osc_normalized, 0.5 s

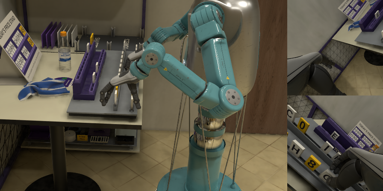R 390 -78 846, 5 1 -100, 98 20 5, 19, tips 15 30 124, 24 64 126, 7 63 126. L 304 464 974, 0 0 -100, -100 0 0, 96, tips 15 12 123, 21 -106 124, 4 -106 125. Base. Camera 1 1589 1599, 18 -87 -45, -97 -22 4

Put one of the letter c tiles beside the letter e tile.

[-0.001, 0.000, -0.064, 0.008, 0.011, 0.000, 1.00, 0.001, 0.040, 0.000, 0.001, -0.049, 0.002, 0.000, -0.052, 0.001, 0.000, 0.000, 0.000, 0.000, 0.000, 0.000, -1.00, 0.000, 0.000, 0.000, 0.000, 0.000, 0.000, 0.000, 0.000, 0.000, 0.000, 0.000, 0.000]
